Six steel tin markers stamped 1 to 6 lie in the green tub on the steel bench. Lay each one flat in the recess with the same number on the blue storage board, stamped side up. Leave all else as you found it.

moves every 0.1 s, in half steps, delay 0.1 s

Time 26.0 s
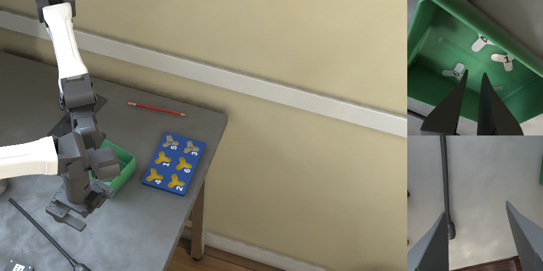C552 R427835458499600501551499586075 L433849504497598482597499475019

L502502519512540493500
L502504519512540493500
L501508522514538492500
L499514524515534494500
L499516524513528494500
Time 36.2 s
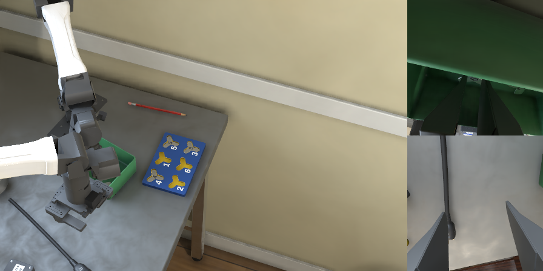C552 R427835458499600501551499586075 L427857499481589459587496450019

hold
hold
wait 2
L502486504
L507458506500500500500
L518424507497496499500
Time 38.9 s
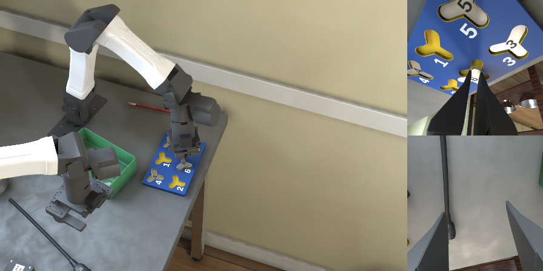C552 R427835458499600501551499586075 L496853508510593464599495515011

hold
L502508504
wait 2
L502510504501500502500
L502512504501502502500
L501516502
L500516500
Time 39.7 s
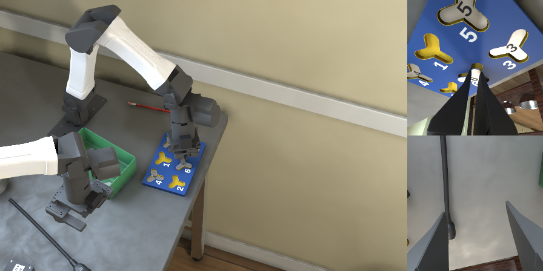C552 R427835458499600501551499586075 L495854508509593465599496514011

L499516503
L499516503
L498516501
hold
hold
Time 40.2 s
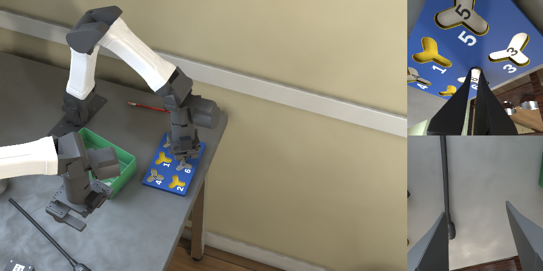C552 R427835458499600501551499586075 L495855508509593465599496514011

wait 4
L499512503498500501510
L499512503498500501508
hold
hold
L497498503
L496474502503500501500
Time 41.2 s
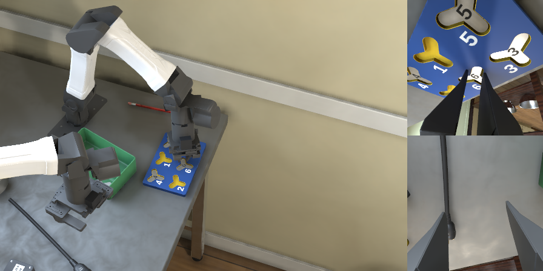C552 R427835458499600501551499586075 L496855508509593464599496515019

L480448500504502500500
L461422495505502496500
L434418487506502493500
L410436484507502495500
L392462487510502498500
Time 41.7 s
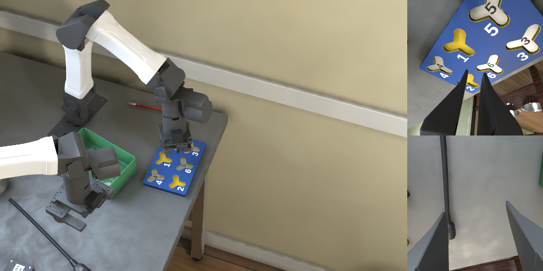C552 R427835458499600501551500586075 L488845507508594467599496513019

L382484494514502503500
L379490493515504504500
L386490492512504503500
L395500493511502500500
L406524494508502499500
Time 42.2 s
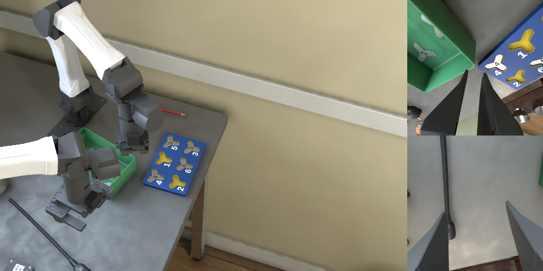C552 R427835458499600501551499586075 L461839501506596474600496509019

L431548497508502499500
L468562501506502499500
L492560501
L499550503504500498500
L500532504
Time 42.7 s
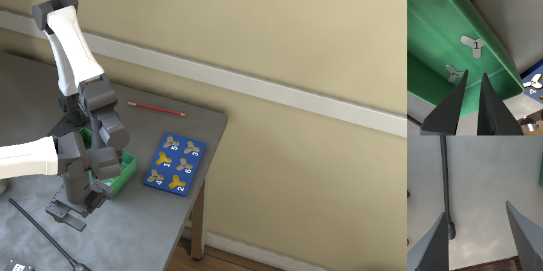C552 R427835458499600501551499586075 L447848500506597478600496507019

L502518504
hold
hold
hold
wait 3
L503522501
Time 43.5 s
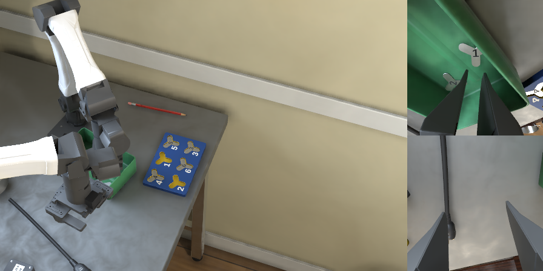C552 R427835458499600501551499586075 L447852500506598479600495507019

L503536501
L503538501
L503530501
L503520501
L502514504
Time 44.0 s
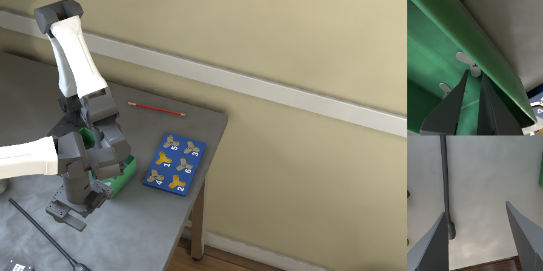C552 R427835458499600501551499586075 L447857500506598479600496507019

L501510502
L502510504502500499481
hold
hold
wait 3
L500484500
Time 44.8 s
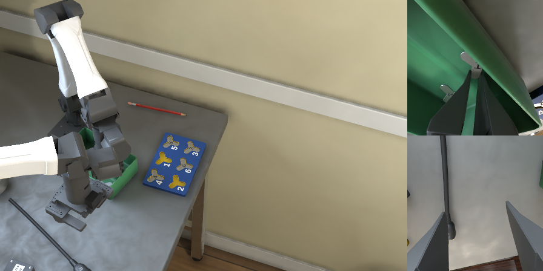C552 R427835458499600501551499586075 L447858500506598479600496507011

L498458496500498500500
L498424490497490499500
L502402484492480497500
L510400487492468497500
L523416497495462498500
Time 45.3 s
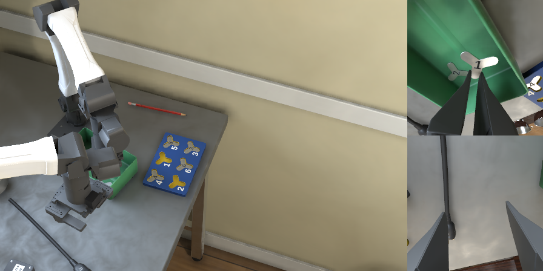C552 R427835458499600501551499586075 L447844498507597479599496515011

L538444508497460499500
L556466513497460499500
L564486512497460497500
L567496508497458497500
L567504508497458497500
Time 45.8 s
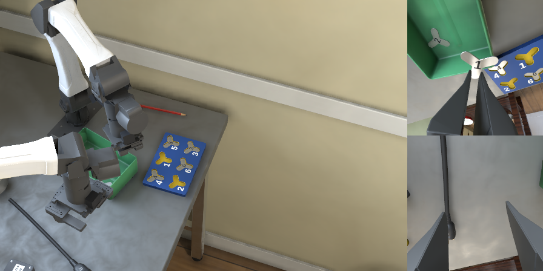C552 R427835458499600501551499586075 L458835500514597479589497546011

L570506507496458495500
L571506509496458495500
L572506511495458493500
L575510513495458493500
L574518516496458495500
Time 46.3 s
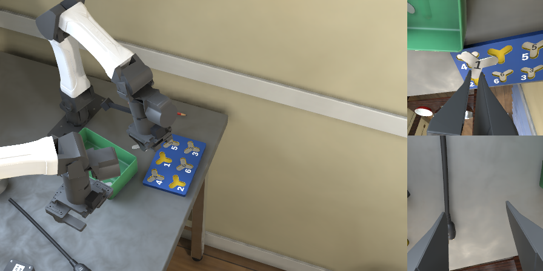C552 R427835458499600501551499586075 L472838504522596483569497573011

L570534516498458496500
L558548514498460496500
L541558511498466496500
L523566512501472497500
L508562514503482501500
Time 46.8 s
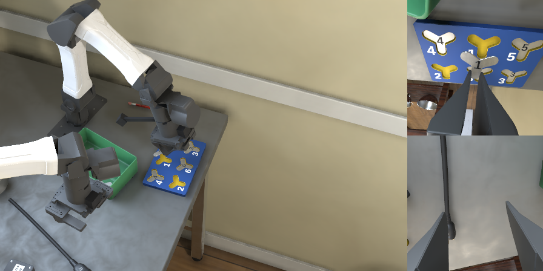C552 R427835458499600501551499586075 L485847507529595488544498590011

L503546512503488501500
L501528508
hold
L502510506
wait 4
L502512506503494501500
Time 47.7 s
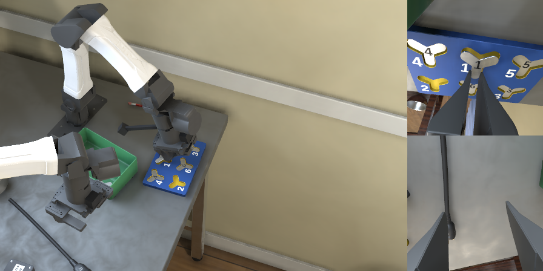C552 R427835458499600501551499586075 L486854508530595490538498592011

L503514507503490501500
L503514507502490499500
L503512507
L502514506500496500500
L502514504
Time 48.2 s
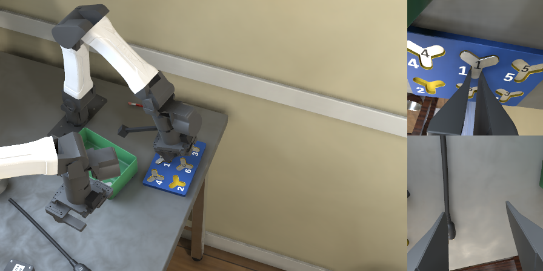C552 R427835458499600501551499586075 L486855509530595492535497594011

hold
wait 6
L502508504501498502510
hold
hold
hold
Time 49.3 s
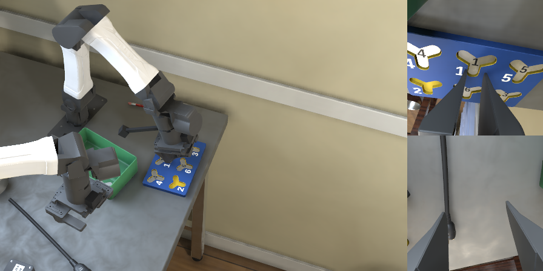C552 R427835458499600501551499586075 L486855509530595492534497594021

L497496499500496500500
L496474495
L489450494499488498500
L482430488498478494500
L472428481495468493500
L466440477493462494500
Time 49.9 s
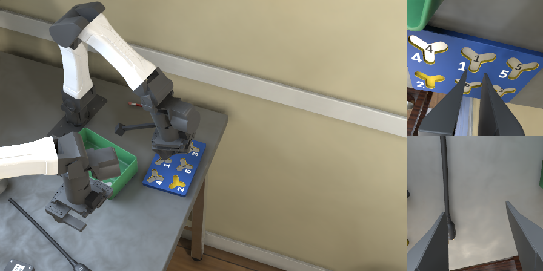C552 R427835458499600501551499586075 L483850508530595494527497596021

L459458481494460496500
L454470485497460497500
L452478486498460496500
L453484487498460496500
L453486487497460497500
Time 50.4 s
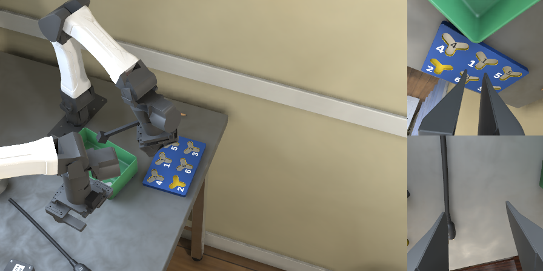C552 R427835458499600501551499586075 L473841503532595501495501600021

L453486487497460497500
L452486486498462496500
L450488484498462496500
L451486482499462498500
L447486477499462498500
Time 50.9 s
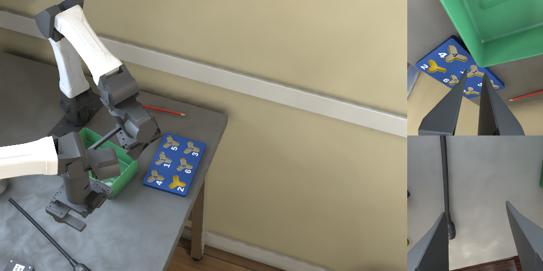C552 R427835458499600501551500586075 L462839498532594509463504593021

L450488476499464498500
L456498478501470497500
L467510484503476497500
L478520490501486497500
L491522493501492497500
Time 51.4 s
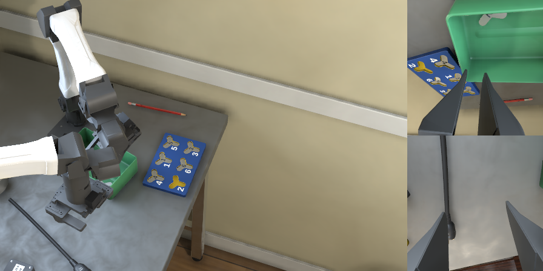C552 R427835458499600501551500586075 L450838493529594517439505579021

hold
hold
L503508501
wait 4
R489500485 L495526493500498500500
R478500468 L486546487
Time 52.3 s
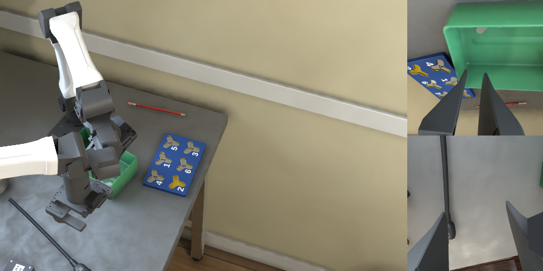C552 R427835458499600501551500586075 L448840492529594517437505577021

R460496443 L483564486501498502500
R454490422 L486570487
R451488410 L488566492
R452492414 L490554498
R458496431 L493540499499500503500
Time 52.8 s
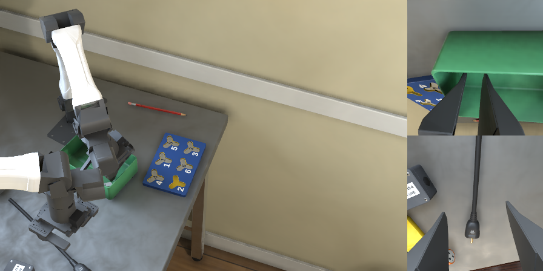C552 R418835443498600500551501586075 L446853489528594517436505577021

R468498451 L495528498
R482498473 L495520498
R493498488
L496512502
hold
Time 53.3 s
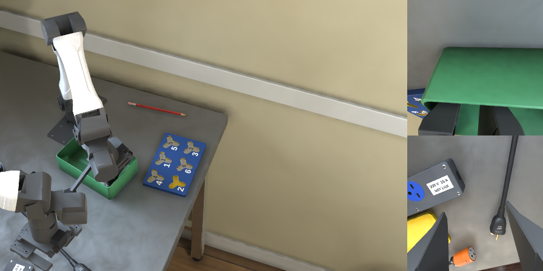C552 R412835433498600501551501586075 L445858489528595517436505577021

L494510501501500502479
hold
hold
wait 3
L502484506502500499500
L508454509501502497500
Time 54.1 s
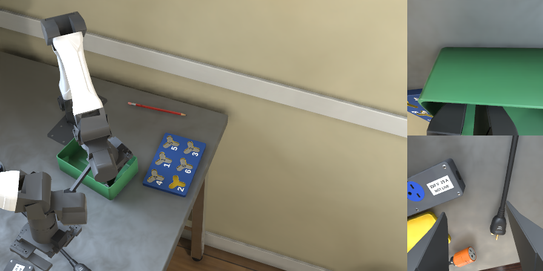C552 R411835433498600501551501586075 L445858489528595517436505577011

L524416505500514496500
L548394499497526493500
L572402495498534490500
L586424498500538489500
L590448496502540490500
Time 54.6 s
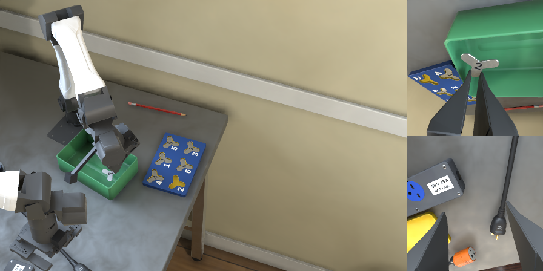C552 R411835433498600501551501586075 L453842490533593514448506585011

L589464495503542492500
L591472489503542492500
L589476490501540493500
L591476489501540493500
L590478487501540493500
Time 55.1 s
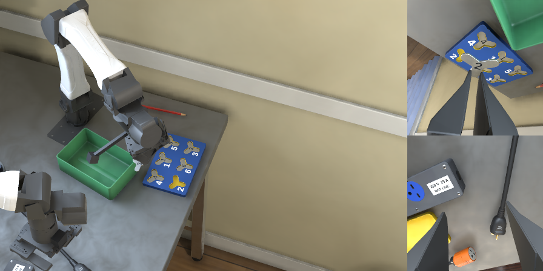C552 R411835433498600501551501586075 L473833490542591504481505598011

L591492485499540494500
L589512488499542494500
L569552492499542494500
L543584495500538496500
L518600501502526499500
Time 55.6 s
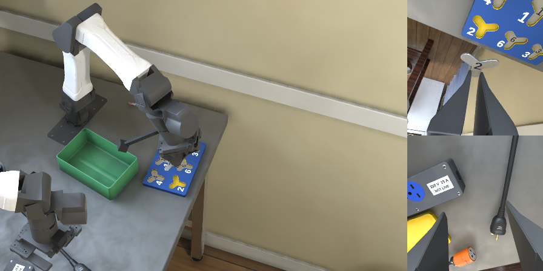C552 R411835433498600501551501586075 L493834489545588490516503599011

L504596505503516503500
L498574505
L498552505501506502500
L498532505
hold
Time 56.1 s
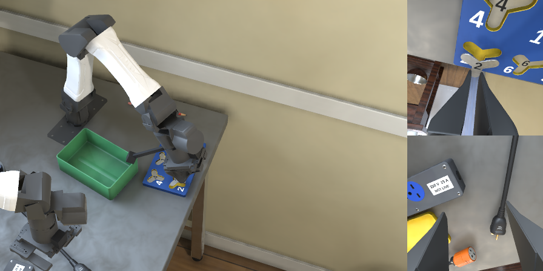C552 R411835433498600501551501586075 L496852489545588485529502596011

L498512501
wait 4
L497512497501504502500
L493514494501506502500
L494518496501506502500
L494520496
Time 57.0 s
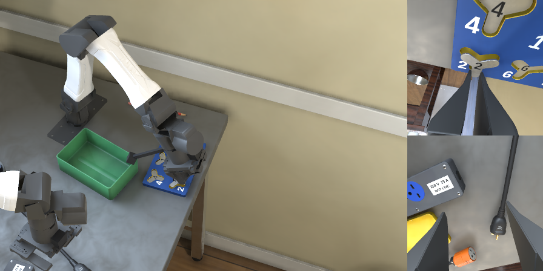C552 R411835432498600501551501586075 L495853489545588484531502595011

L494518496
L494516496
hold
hold
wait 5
L495512498501504502510
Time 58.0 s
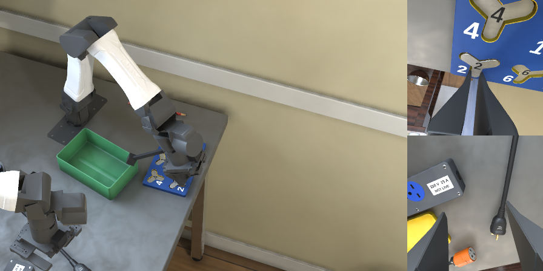C552 R411835432498600501551501586075 L495855489545588484531502595011

L495512498501504502509
hold
hold
L496494495499502503520
L495462493498502501500
L491428499501502508500
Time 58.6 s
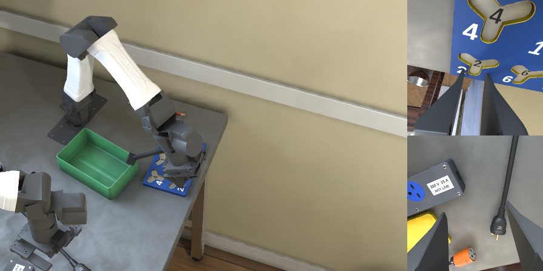C552 R411835432498600501551501586075 L494854489544589484531501595037

L491404508505500517500
L485394515506500524500
L473404524503498523500
L465432530503500518500
L467458529504500514500
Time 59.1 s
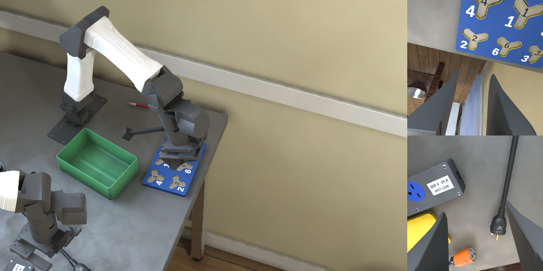C552 R411835432498600501551501586075 L490835493530595489531502595040

L478472520501500508500
L492476508
hold
hold
hold
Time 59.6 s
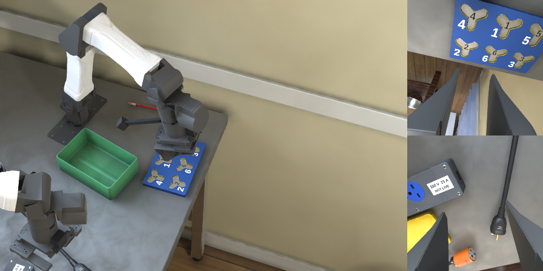C552 R411835432498600501551501586075 L486832496524597492530501595040

hold
hold
hold
hold
hold
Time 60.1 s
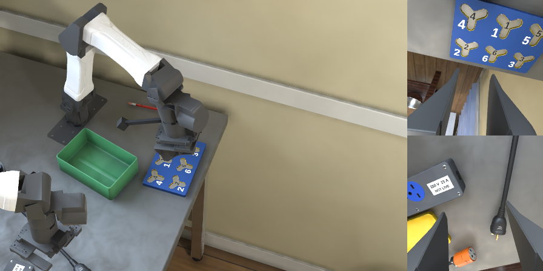C552 R411835432498600501551501586075 L486832496524597492530501595040

hold
hold
hold
hold
hold
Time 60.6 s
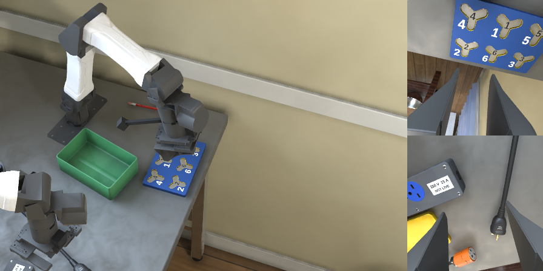C552 R411835432498600501551501586075 L486832496524597492530501595040

done
